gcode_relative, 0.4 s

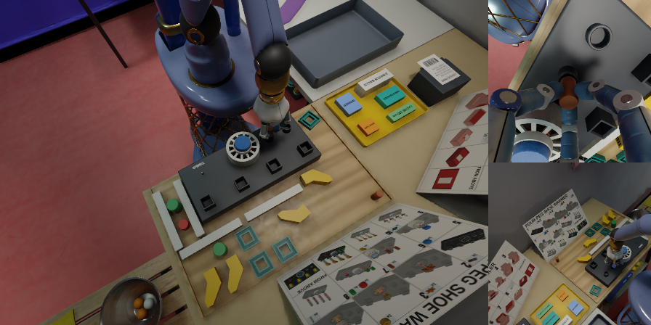R 364 48 113, 3 0 -100, 100 7 3, 15, tips 0 -16 146, 13 7 146, -13 7 146. Base. Camera 670 -166 726, -37 14 -92, 48 87 -6

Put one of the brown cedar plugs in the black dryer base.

G91 G1 X-0.1 Y0.5 Z-10.3 A-0.1 B0.2 C0.0 S0.5
